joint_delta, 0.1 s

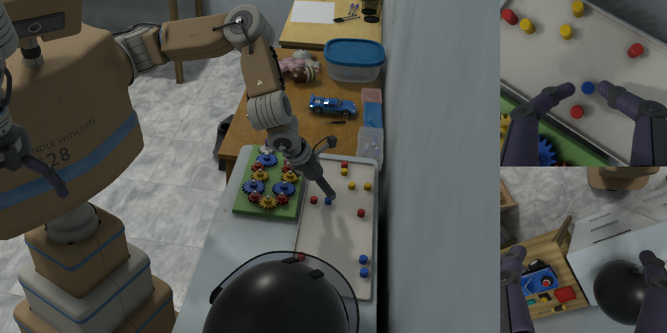R joints 168 11 -146 85 -85 72 37, 344 -278 357, 0 0 -100, 0 100 0, 126, tips 0 -74 146, 0 74 147. L joints 114 18 -136 86 -70 -5 -60, 517 373 45, 29 45 -85, 83 -55 -1, 24, tips 0 23 145, 0 -17 145. Torso joints 432. Base. Camera 921 -544 856, -45 66 -60, 83 56 0

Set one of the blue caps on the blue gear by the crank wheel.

R499504505503501496505500 L479507518489500477473496t500501501i500497501 T501 B500500500
